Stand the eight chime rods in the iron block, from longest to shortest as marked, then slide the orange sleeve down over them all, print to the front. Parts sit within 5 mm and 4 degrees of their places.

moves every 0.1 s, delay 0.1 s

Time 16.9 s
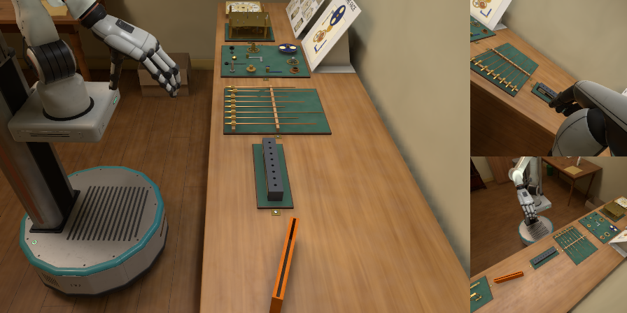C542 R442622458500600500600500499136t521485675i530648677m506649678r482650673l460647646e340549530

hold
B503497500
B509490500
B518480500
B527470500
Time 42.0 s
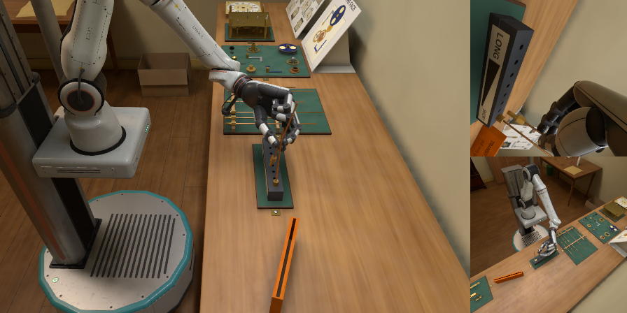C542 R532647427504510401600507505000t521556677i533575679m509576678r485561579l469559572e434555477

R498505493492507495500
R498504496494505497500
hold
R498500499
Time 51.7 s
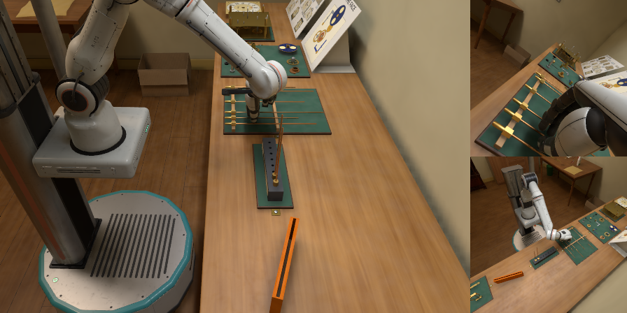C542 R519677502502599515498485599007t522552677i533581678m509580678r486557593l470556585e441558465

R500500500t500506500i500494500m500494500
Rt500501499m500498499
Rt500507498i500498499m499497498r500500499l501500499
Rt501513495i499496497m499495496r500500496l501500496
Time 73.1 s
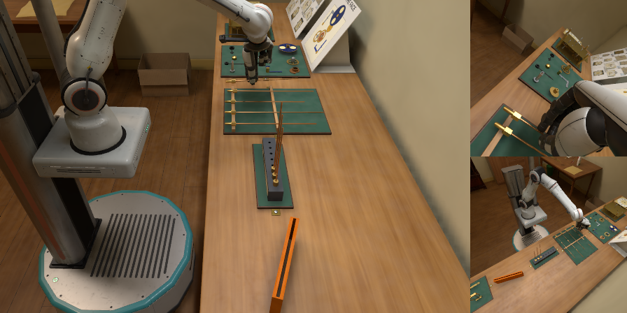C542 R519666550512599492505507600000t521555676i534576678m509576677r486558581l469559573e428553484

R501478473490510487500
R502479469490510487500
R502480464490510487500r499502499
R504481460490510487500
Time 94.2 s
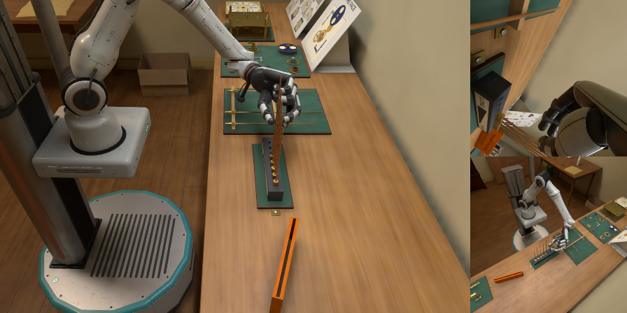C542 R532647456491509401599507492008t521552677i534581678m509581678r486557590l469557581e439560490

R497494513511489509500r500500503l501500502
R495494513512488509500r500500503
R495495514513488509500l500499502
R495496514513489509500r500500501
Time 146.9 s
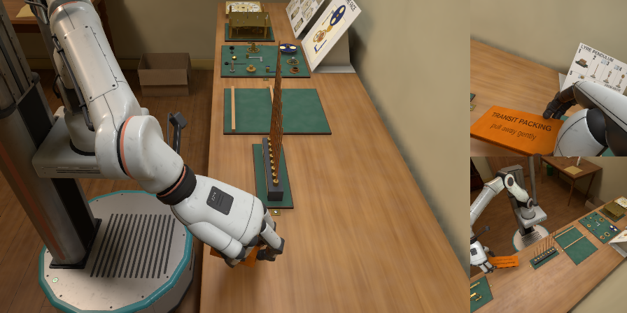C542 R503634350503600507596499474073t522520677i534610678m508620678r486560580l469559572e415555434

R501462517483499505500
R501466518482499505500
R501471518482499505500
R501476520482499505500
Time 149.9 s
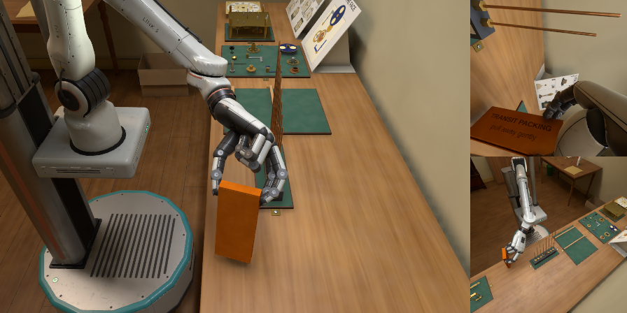C542 R505636375479550416597500475073t520521677i534611678m509620678r486561579l469559572e404546465

R498503499503499498500
R497505499505499498500
R497507499507498497500
R497507499506499497500
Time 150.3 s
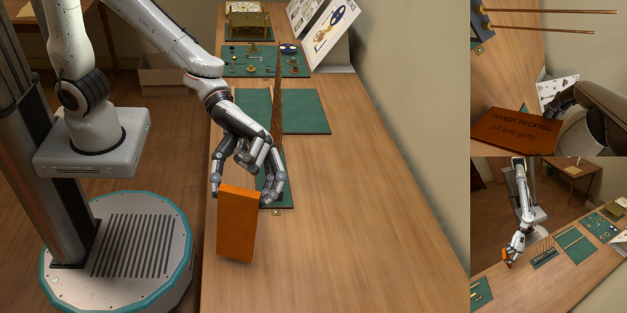C542 R505639375482557419597498477073t520521677i534611678m509620678r486561579l469559572e402546466

R498504499504499498500
hold
R499500500501500499500
Rt503538492
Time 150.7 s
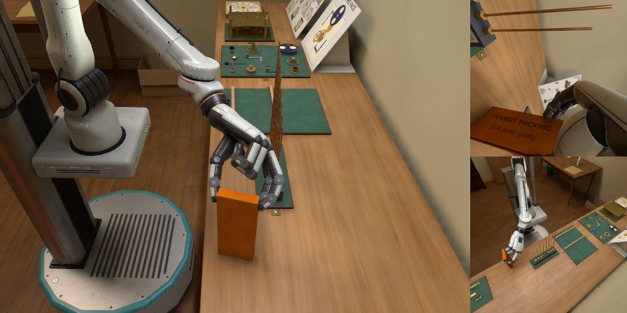C542 R505640375484560422598497478073t520521677i534611678m509620678r486561579l469559572e401545466

hold
hold
R500500501
R500502501
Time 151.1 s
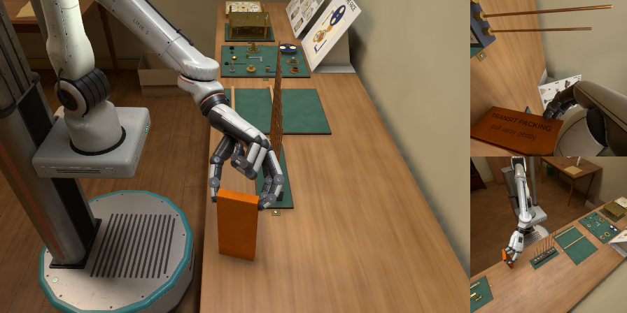C542 R505640375484560422598497478073t521521677i534611678m509620678r486561579l469559572e401545466

R500503500
R499503500
R499503500
R499499500
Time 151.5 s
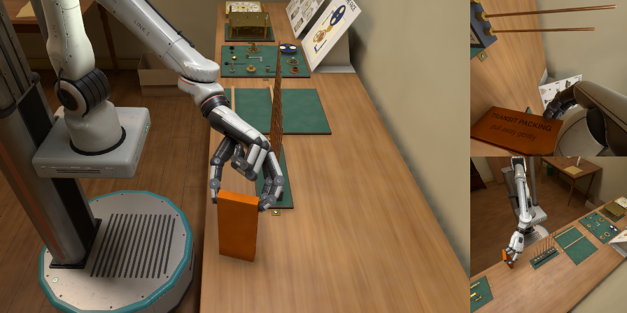C542 R505641375484560421598497478073t521521677i534611678m509620678r486561579l469559572e402546465

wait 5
Rt502534493i498488499m500477495
Rt501516498i499495499m500489498
Rt500499500i500501500m500500501
Rm500501500
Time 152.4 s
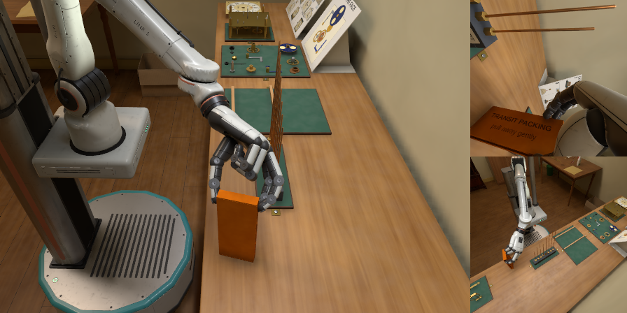C542 R505641375484560422598497478077t521518677i534611678m509622679r486561579l469559572e402546465

Rt500499500i500502500m500501500
Rt500498500i500503500m500501499
Rt500496500i500504500m500503500
Rt500489499i500511500m500509499r500498506l501498505
Rt500486500i500515500m500513500r500498505l500498505
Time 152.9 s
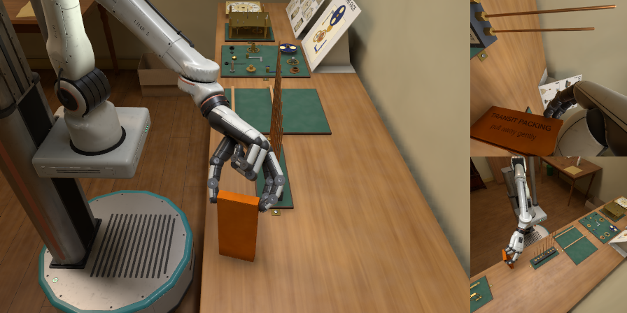C542 R505641375484560422598497478093t521510676i534621678m509629678r486559583l469558575e402546465

Rt500486500i500515500m500513500r500498509l501497508
Ri500509500m500506500l500499505
Rm500500499r499500505l500500504
Rm500497500r500500503l500500502
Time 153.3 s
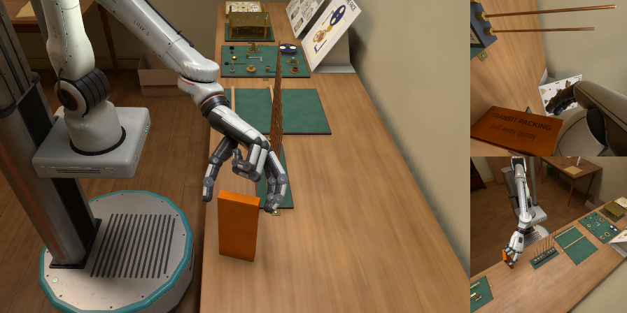C542 R505641375484560422598497478114t521499676i534633678m509637678r486558590l469556581e402546465

Rm500496500r500500503l501500502
Rl501500502
Rr500499502l501500502
hold
R500499502l500499501
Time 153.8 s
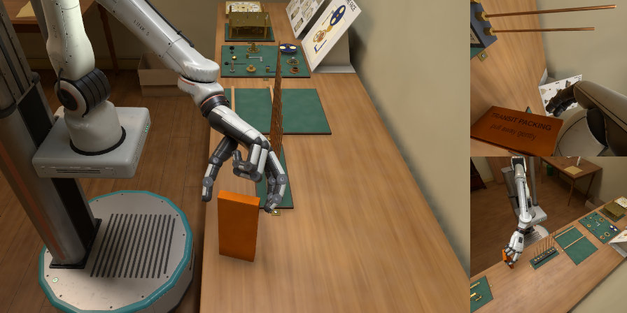C542 R505641375484560422598497478113t521499676i534633678m509634678r486557593l470556584e402546465

R500497503
R501493506
R502489509
R502486513
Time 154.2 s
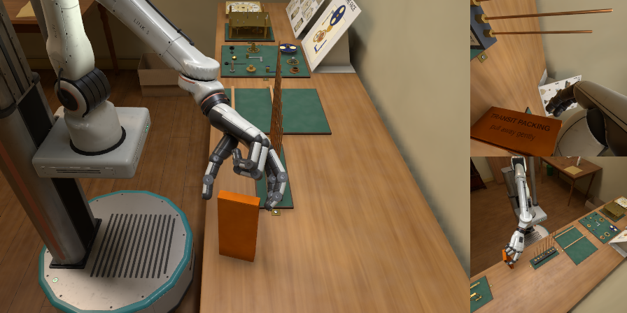C542 R505639377484560422598497478113t521499676i534633678m509634678r486557594l469555585e400545466

R502484515
R503483516500500500500
R503483516
R503484515
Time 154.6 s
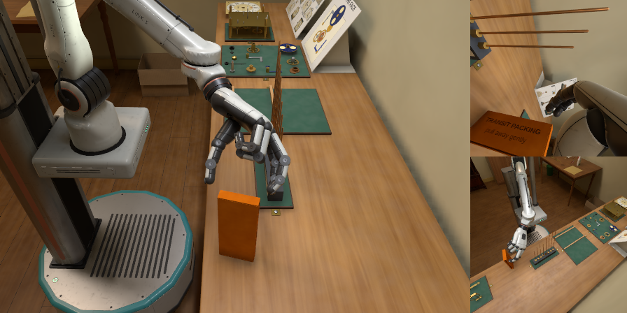C542 R507632384485560421598497478113t521499676i534633678m509634678r486557594l469555585e395545468

R502486512
R501490508
R501494505
R500496503
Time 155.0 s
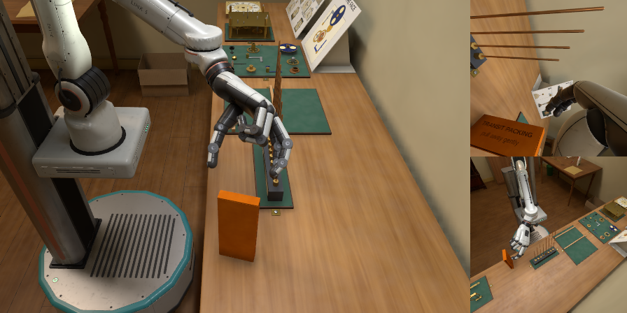C542 R507628388484560422598497478113t521499676i534633678m509634678r486557594l469555585e393545469

hold
hold
hold
R501497496499502500500t500505500i500495500m500496500
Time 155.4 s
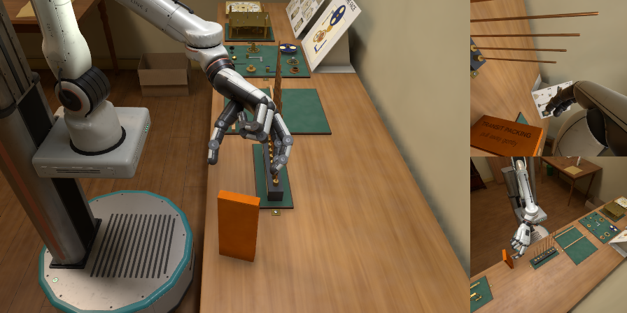C542 R507627389484560422598497478113t521499676i534633678m509634678r486557594l469555585e393545469

R503493491499504499500t500511500i500490500m500491500
R505488484498507499500t500513500i500487500m500488500
R506484478497511499500t500512500i500487500m500488500
R507480473497514498500t500511500i500488500m500488500
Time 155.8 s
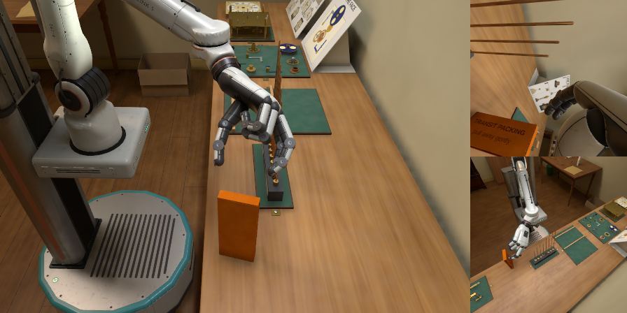C542 R509622382476558422594495468085t522513676i534618678m509621678r486557594l469555585e399545467

R508478470496516498500t500511500i500488500m500488500
R507478471496518498500t500510500i500488500m500488500
R506481473497518497500t500509500i500495500m500489500
R504483475497517497500t500508500i500495500m500495500
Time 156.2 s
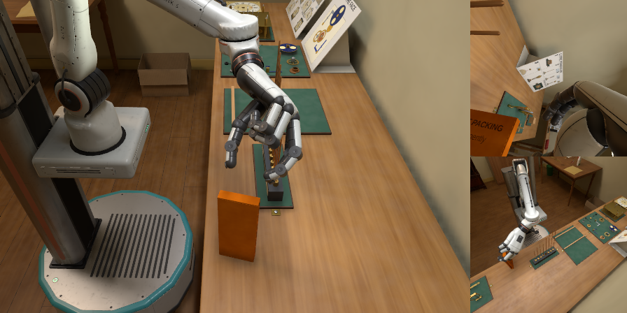C542 R511614370459558429583490445057t522526676i534604678m509605678r486557594l469555585e413547463

R502486477497517498500t500502500m500497500
R502489480497518497500t500503500i500498500
R502492483498518497500i500499500m500497500
R501495486499517497500t500507499i500496500m500495499r500500497l501501497
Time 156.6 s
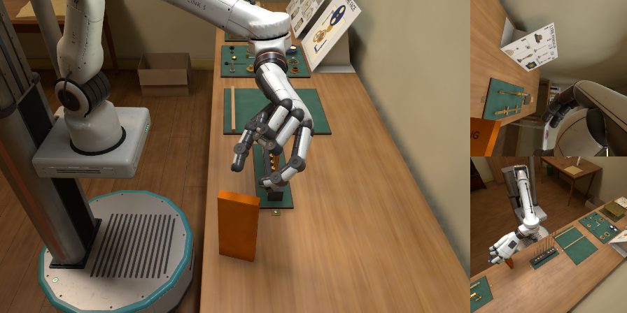C542 R511609362444559441564486425050t522530677i534601678m509602678r486557594l469555585e427552457

R500498488500517497500t500501500i500499500m500499500r499500500l501500500
R500501491500517497500i500501500m500502500r500500501
R500503493501517497500
R501506496502517496500
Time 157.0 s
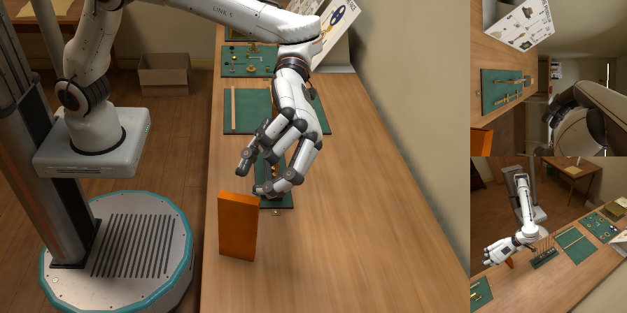C542 R511610359435563458542485411048t521532676i534601678m509601678r486557594l470555585e440560451

R501509498502517495500
R501512500503517495500
R502514502504517495500
R504517504504516495500
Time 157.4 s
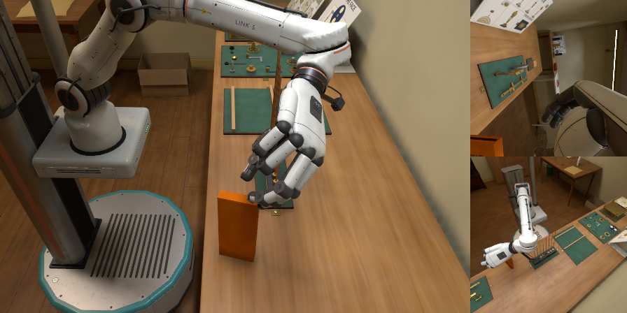C542 R512616360432571479517487402048t521532676i534601678m509602678r486557594l470555585e451569445

R505519506504516494500
R505520508505515494500
R506521509505515494500
R506520508505513494500
